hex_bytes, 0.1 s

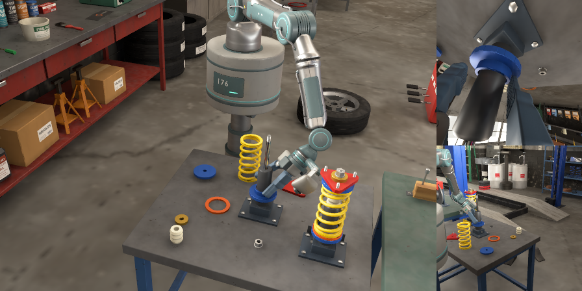R 188 858 1098, -65 73 -21, 31 1 -95, 74. Base. Camera 972, 2 53 85, 100 -3 0

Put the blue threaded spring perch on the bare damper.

82080F7D96E88016DA2B6800800800
